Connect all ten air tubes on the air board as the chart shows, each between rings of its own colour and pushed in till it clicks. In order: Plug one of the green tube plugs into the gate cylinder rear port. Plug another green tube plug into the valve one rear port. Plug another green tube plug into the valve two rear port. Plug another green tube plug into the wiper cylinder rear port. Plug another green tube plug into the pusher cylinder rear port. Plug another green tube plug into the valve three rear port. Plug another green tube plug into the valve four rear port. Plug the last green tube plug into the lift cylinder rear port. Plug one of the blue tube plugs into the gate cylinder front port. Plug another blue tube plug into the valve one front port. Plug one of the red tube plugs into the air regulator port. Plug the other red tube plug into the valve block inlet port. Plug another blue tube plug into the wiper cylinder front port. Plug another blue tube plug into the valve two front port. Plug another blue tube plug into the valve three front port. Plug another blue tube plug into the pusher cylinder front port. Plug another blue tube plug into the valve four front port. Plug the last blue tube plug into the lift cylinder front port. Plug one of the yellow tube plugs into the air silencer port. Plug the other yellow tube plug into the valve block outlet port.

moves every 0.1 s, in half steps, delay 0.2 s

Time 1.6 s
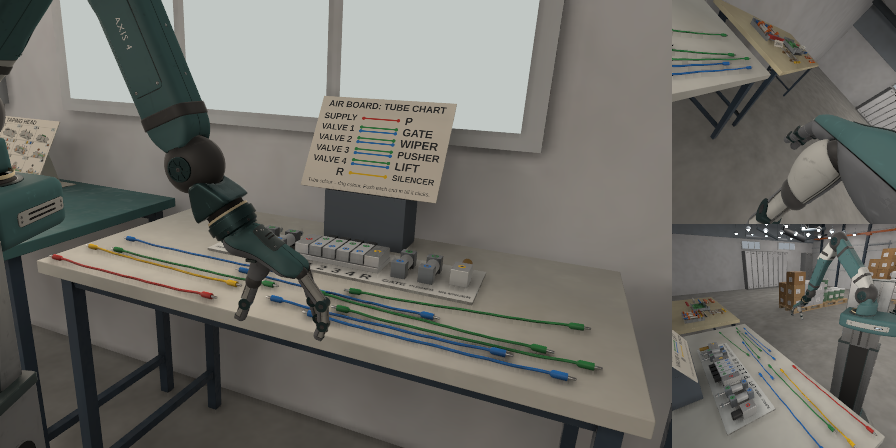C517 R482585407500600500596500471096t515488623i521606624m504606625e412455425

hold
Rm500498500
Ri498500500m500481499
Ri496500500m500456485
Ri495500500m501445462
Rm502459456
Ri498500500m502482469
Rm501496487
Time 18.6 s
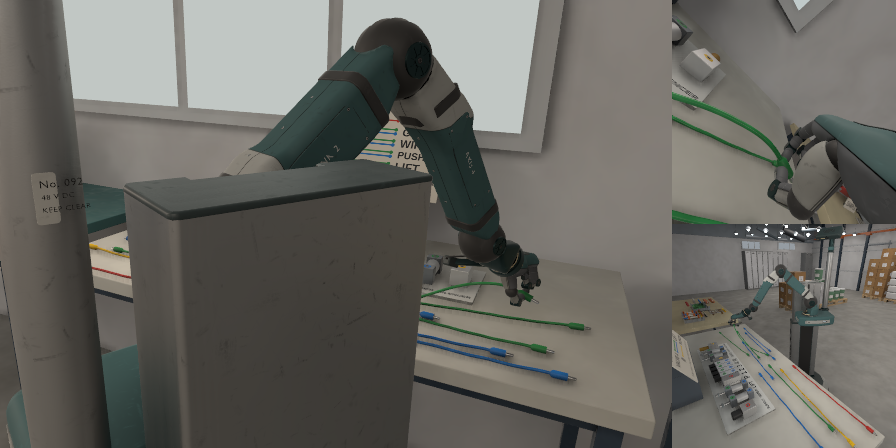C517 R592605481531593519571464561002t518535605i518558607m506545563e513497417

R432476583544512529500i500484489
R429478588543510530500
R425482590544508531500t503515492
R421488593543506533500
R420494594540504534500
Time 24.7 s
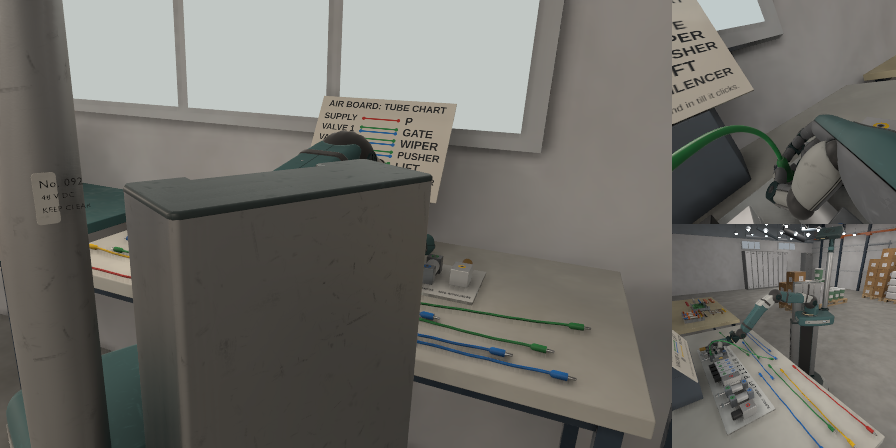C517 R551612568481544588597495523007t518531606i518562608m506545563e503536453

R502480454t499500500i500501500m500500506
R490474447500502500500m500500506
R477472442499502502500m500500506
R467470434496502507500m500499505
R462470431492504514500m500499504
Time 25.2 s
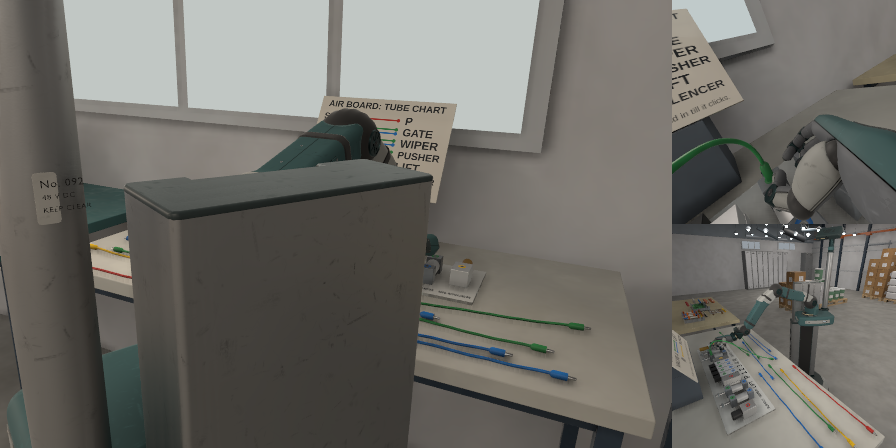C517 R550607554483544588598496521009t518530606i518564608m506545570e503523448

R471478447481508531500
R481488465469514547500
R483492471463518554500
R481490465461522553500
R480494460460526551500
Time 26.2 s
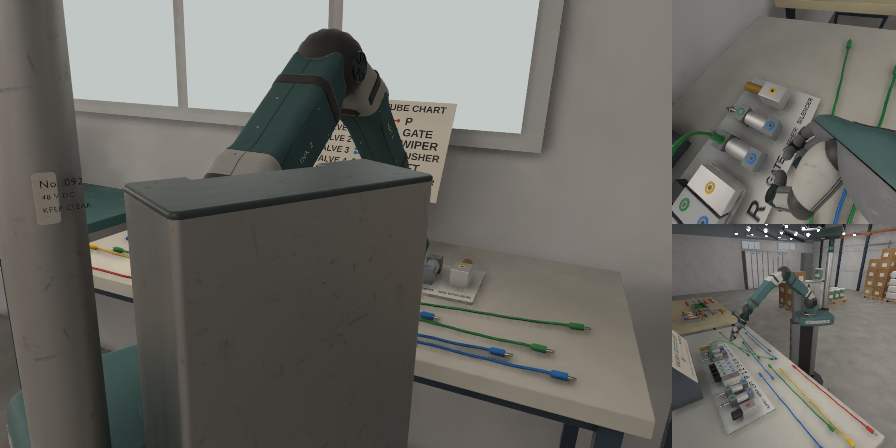C517 R538603529470568567573562471008t518530606i518564608m506544574e496501436

R480526460450536533500
R479522457449534527500
R482514461454528522500
R485506470465522516500
R491502483479512508500
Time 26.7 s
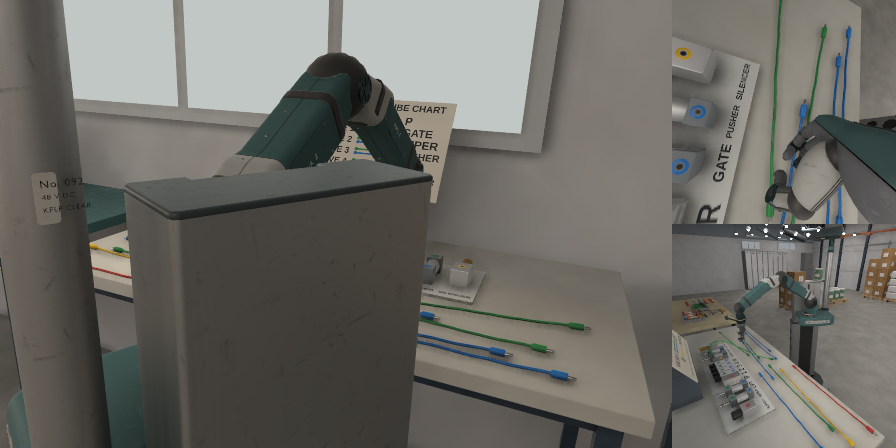C517 R533609517465583544537555425008t518530606i518564608m506544574e500512443

hold
hold
hold
B501500501
B506500506
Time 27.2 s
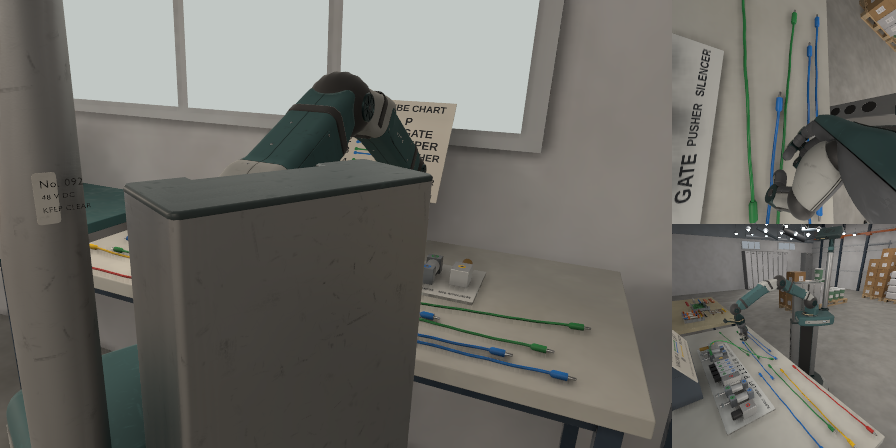C517 R531610513464586536529547416008t518530606i518564608m506544574e500515445

B515500516
B527501528
R493502503 B537501539
R493502503 B547502548
R496500502 B554503556
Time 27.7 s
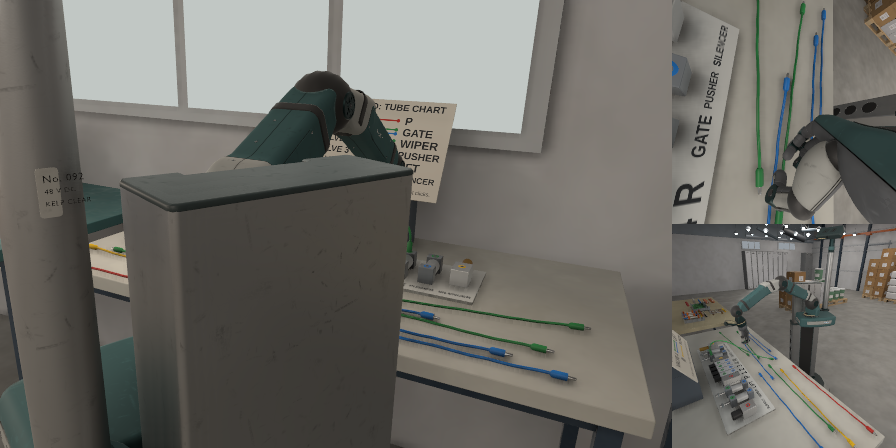C517 R513610525461586533535547419008t518530606i518564608m506544574e487515455

B560503562
R495500501 B564504565
B566504568
B566504568
B564504565
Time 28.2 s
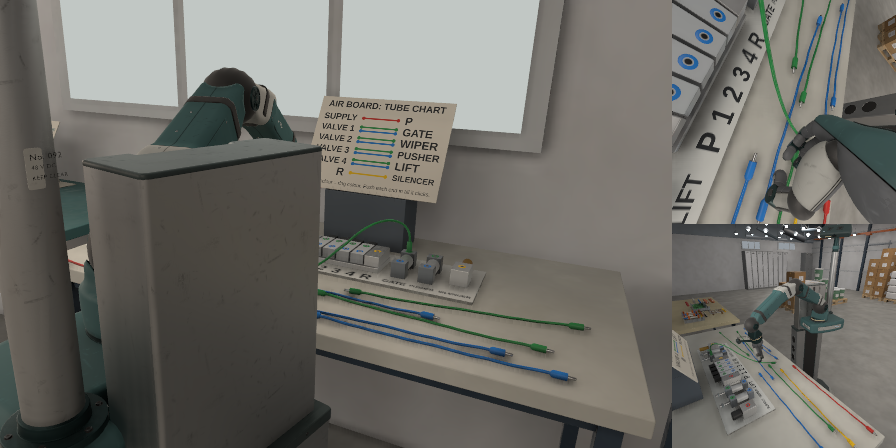C517 R444610555454586521555547431008t518530606i518564608m506544574e443515479

B560504562
B554503555
B546502546
R505498499 B537502537
B528501528
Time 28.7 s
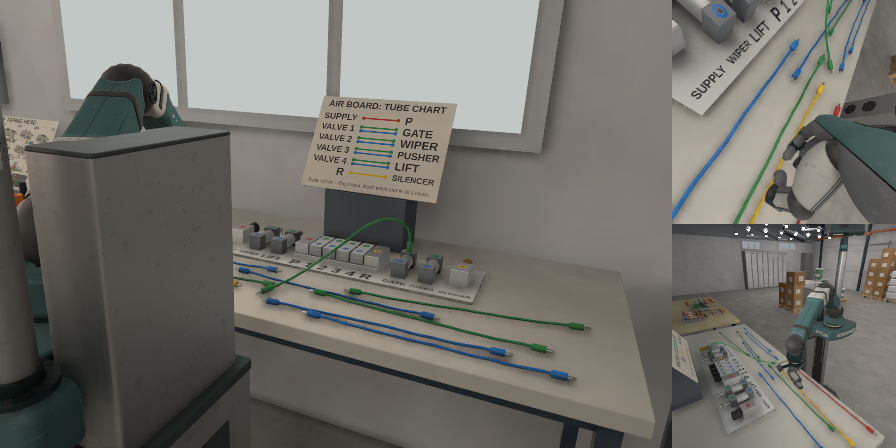C517 R384610566451586511569546444008t518530606i518564608m506544574e397515491

B517501516
R506500501 B505501506
B494501502
B485501503
B476501507
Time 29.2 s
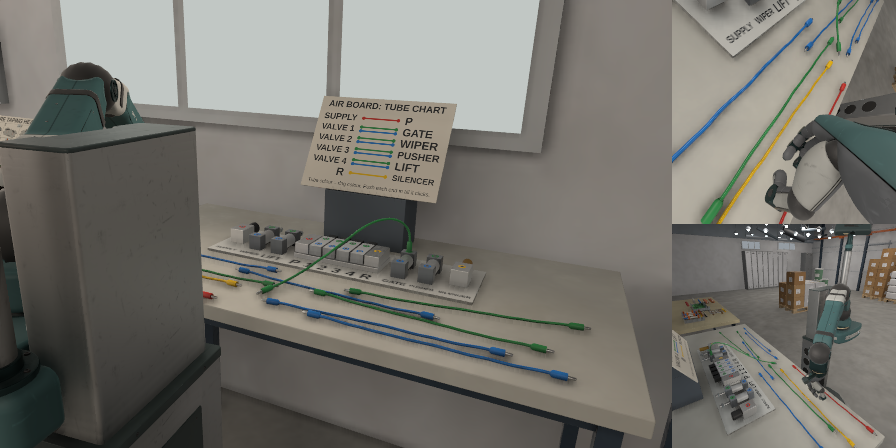C517 R375610566450586509571547447008t518530606i518564608m506544574e387515492

R501498498 B468500510
B460500512
B453500511
B446500511
B441499513
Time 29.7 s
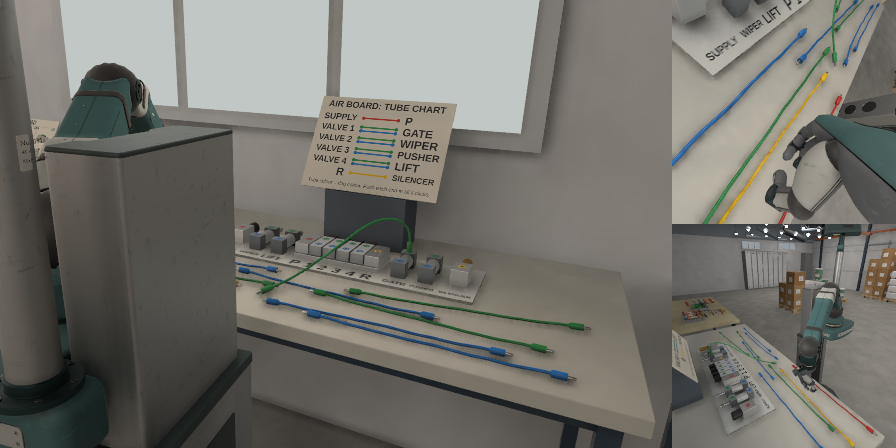C517 R389610560450586508572547448008t518530606i518564608m506544574e403515486

B436499513
B433499512
B431499512
B430499513
B431499512
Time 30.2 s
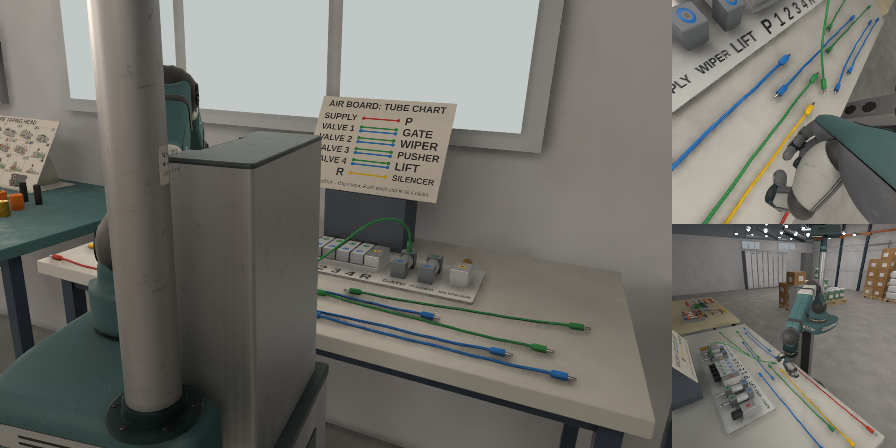C517 R416610549450586506574547451008t518530606i518564608m506544574e433515476

B432499512
B435499511
B439499510
B444499509
B449499508
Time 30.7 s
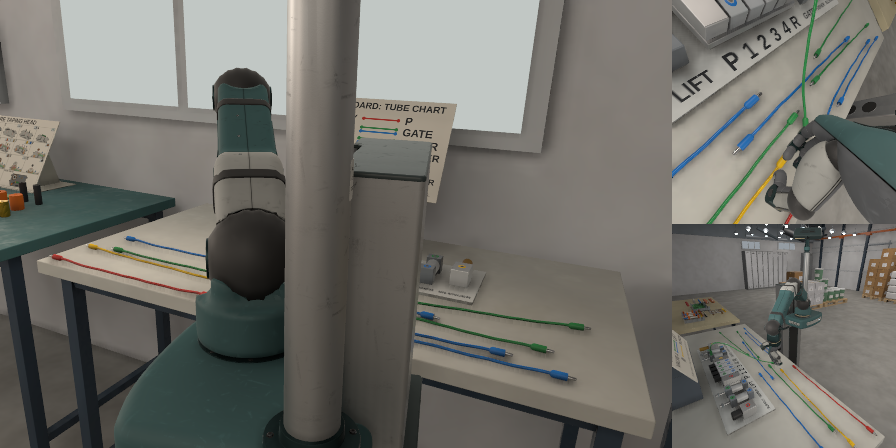C517 R445610539449586504576547454008t518530606i518564608m506544574e465515467

B456499506
B464499505
B472500503
B481500501
B490500501
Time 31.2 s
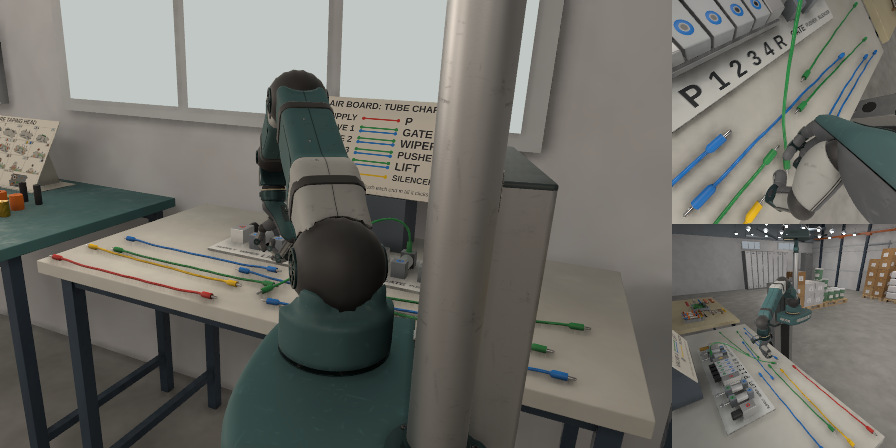C517 R464610533449586503577547457008t518530606i518564608m506544574e485515462

hold
hold
hold
hold
B501500499
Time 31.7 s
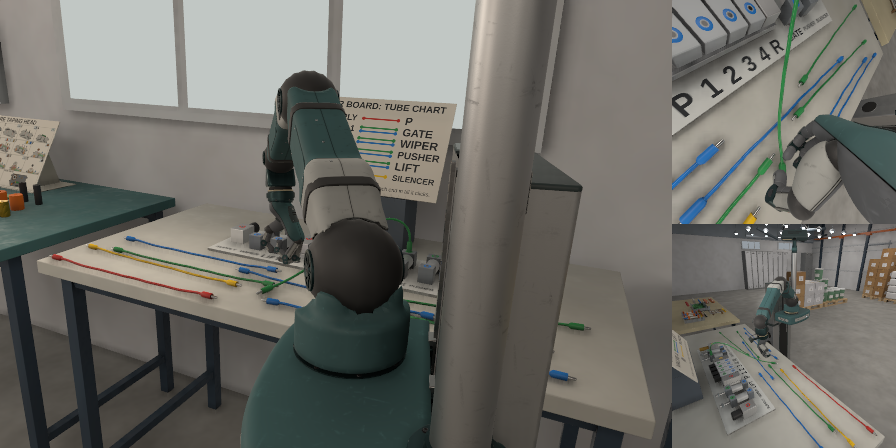C517 R466610533449586503577547457008t518530606i518564608m506544574e488515461

B508500491
B522500476
R499502502 B537499460
B549498447
B555497440
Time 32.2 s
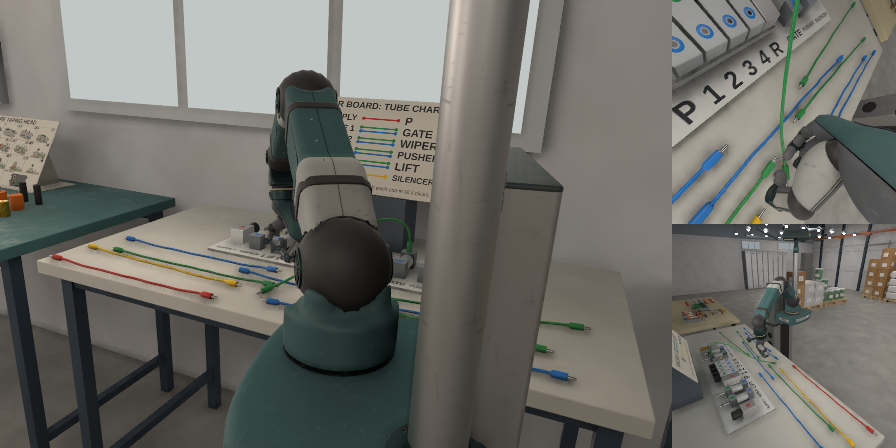C517 R467610538449586506574547452008t518530606i518564608m506544574e484515465

R502500501 B556497440
B552497445
B543498455
R500498500 B529499469
R501498498 B514499486
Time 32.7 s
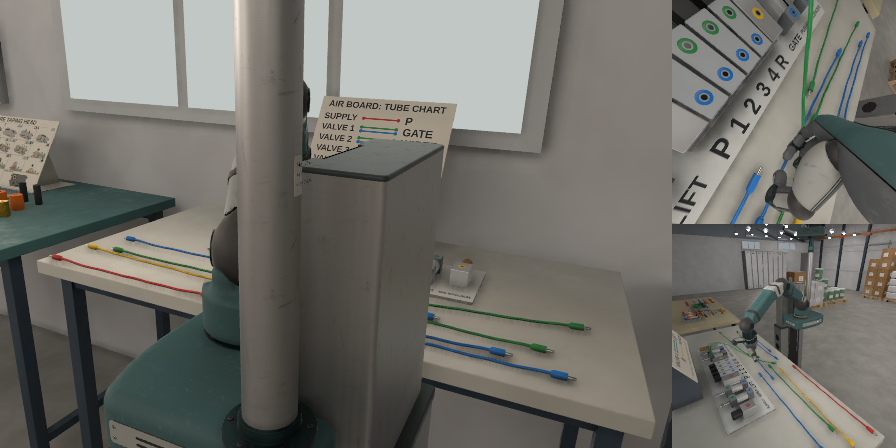C517 R472610553452586516562547437008t518530606i518564608m506544574e474515478

R499498497
hold
hold
hold
hold
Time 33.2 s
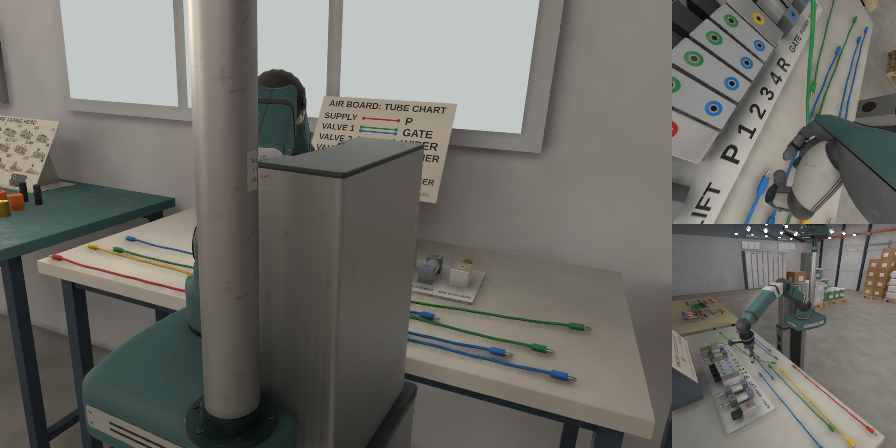C517 R473610555452586517561547436008t518530606i518564608m506544574e473515480

hold
R487496471487506499500 B500500500
R474492438470512496500
R463490410459516491500
R459494394450518486500
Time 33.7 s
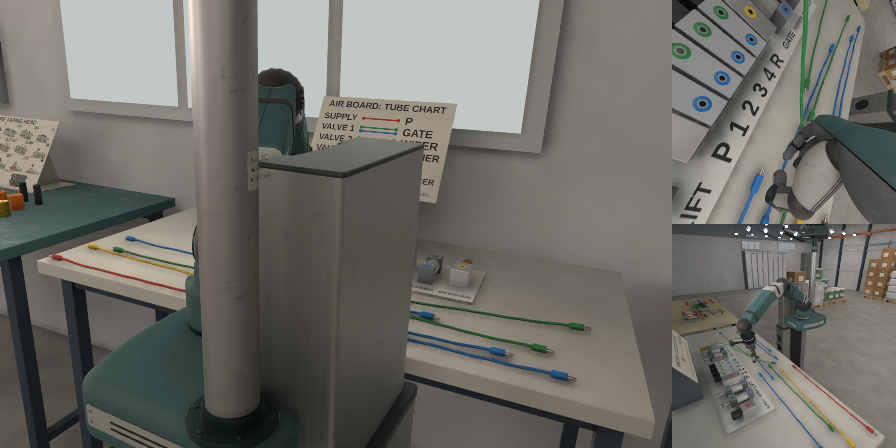C517 R469609546455589508558536426008t518530606i518564608m506544574e471514480

R464516397449516483500
R473542414455512485500
R486554450471508490500
R497550482
R500530496
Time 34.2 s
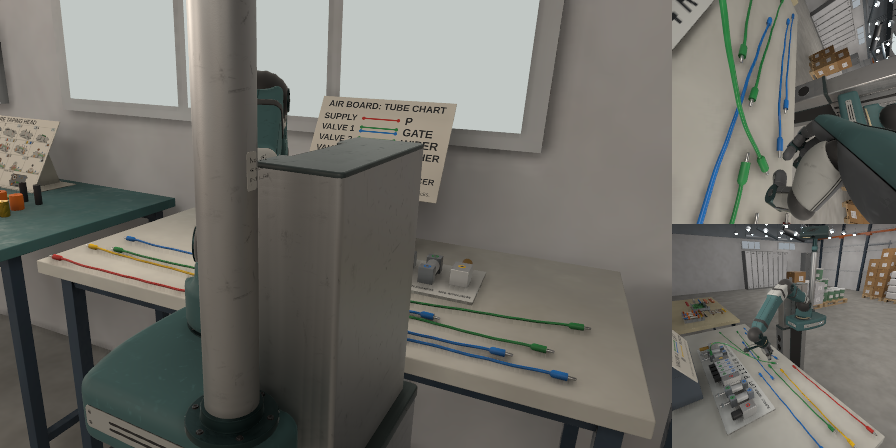C517 R462617524465592481550501413008t518530606i518564608m506544574e466518482

R501510498498500499500
hold
hold
R501514491499498502500
R500530481498496503500
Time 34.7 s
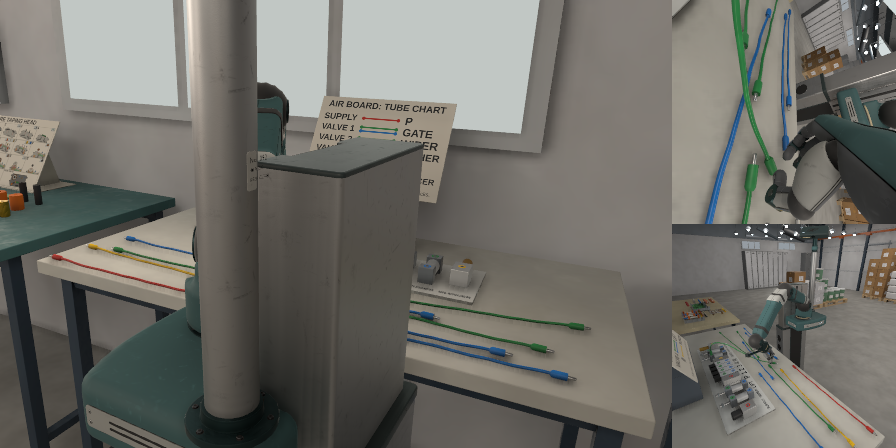C517 R463620524465592480550500413008t518530606i518564608m506544574e466521483

R499536486498496503500
R500532493
R499520497
hold
Rt501499501
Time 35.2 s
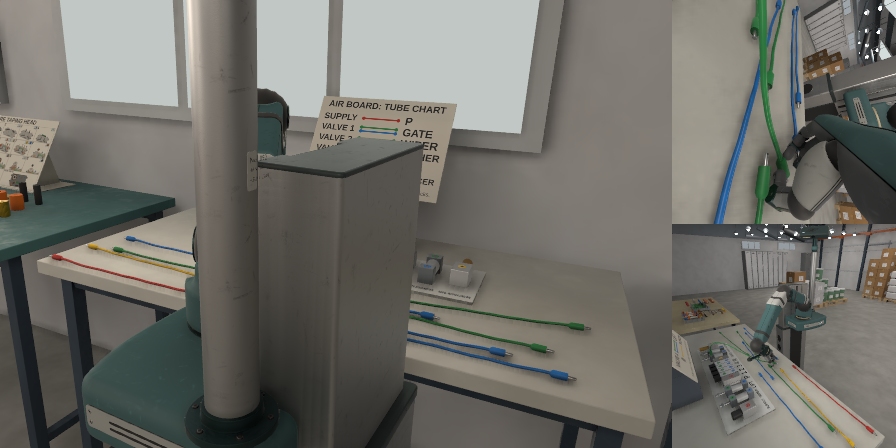C517 R462627521464591478552500414008t517530606i518564608m506544574e466523485

hold
Rt501504501i501495500
Rt501505500
Ri500495500
Ri500495500
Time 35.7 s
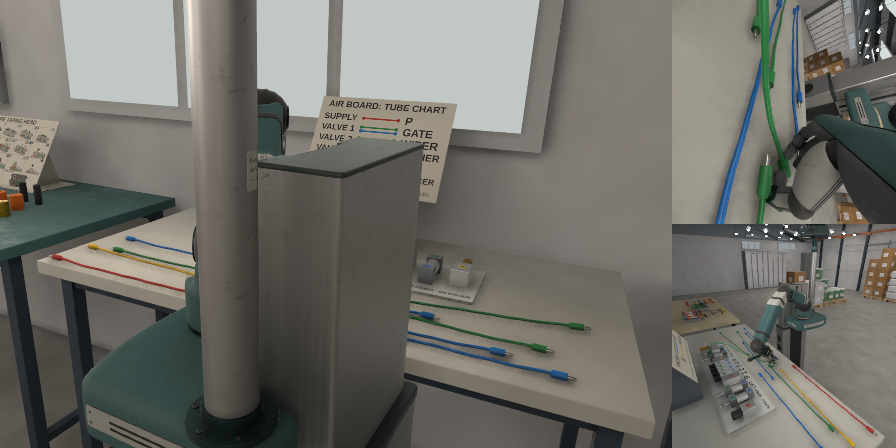C517 R462627521464591478552500414003t518533607i519560608m506544574e466523485

Rt500501498i500497498
Rt501508495i502491494m500500497
Rt501515491i503486490
Rt502516491i503485491m500500497
Rt502517491i503483490m500500497
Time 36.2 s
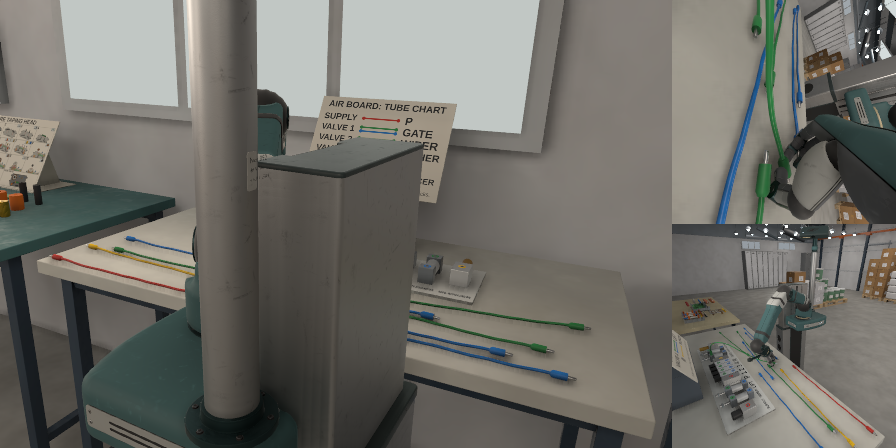C517 R462627521464591478552500414001t518535605i519558607m506544571e466524485

Rm500500497
Rm500500497
Rm500500497
hold
R500496500m500500497
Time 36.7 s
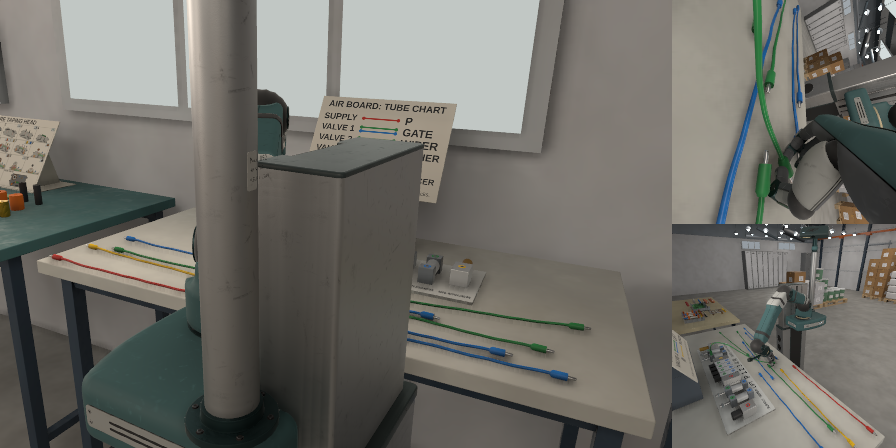C517 R462627521464591478552500414000t518535605i519558607m506544567e466524485

R500486500
R502472501502500501500
R504460505509496505500m500501498
R508456510518494509500
R511460513526490511500
R513466517532488512500
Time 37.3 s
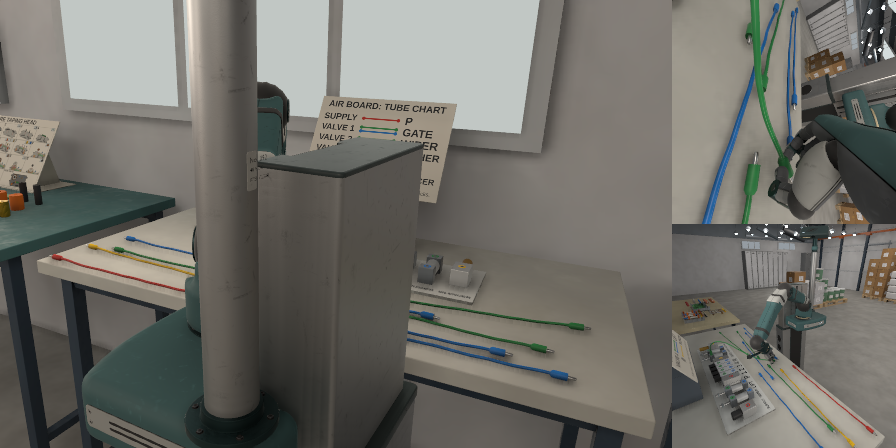C517 R463620522461591484554508416001t518535605i519558608m506545563e467516481

R512470519533488511500
R512470519534486509500
R512472519537484508500
R515472521540482508500
R517470522543480507500
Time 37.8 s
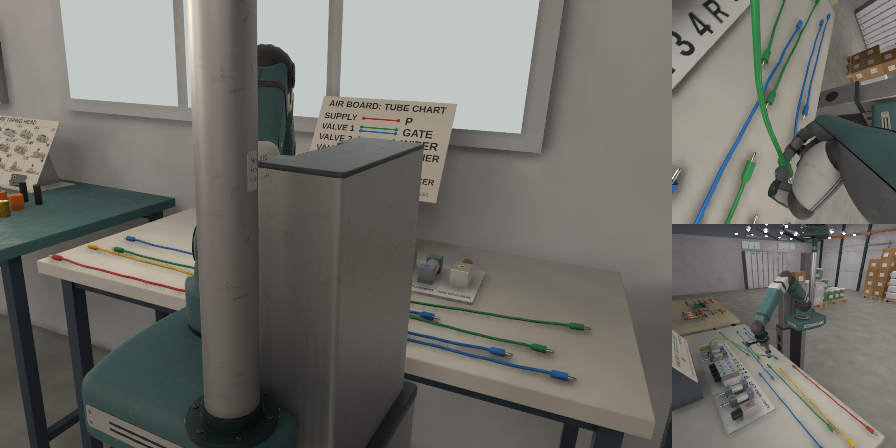C517 R467611528453588507562538431001t518535605i519558608m506545563e470501470

R516470524545478503500
R517472526547476500500
R520472528550474498500
R523472532552474494500
R524474533553474490500
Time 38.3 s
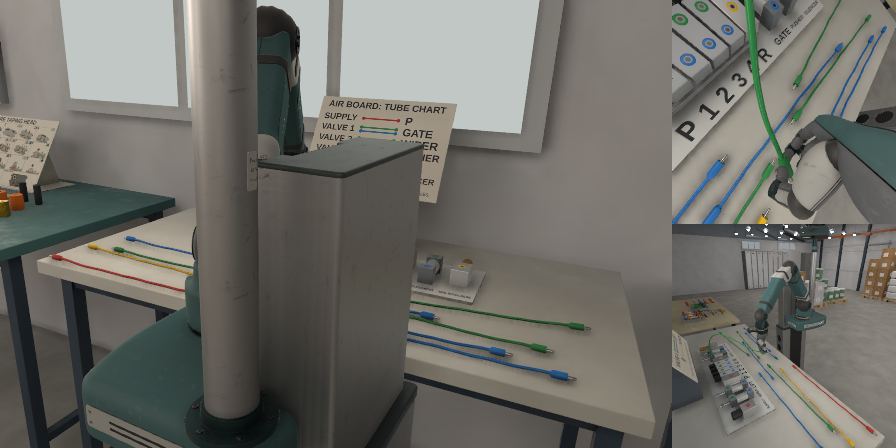C517 R471603536446578532572562469001t518535605i519558607m506545563e472489457

R527478537555474486500
R528480538555474482500
R529486541554476476500
R533492543553478474500
R533498546553480471500
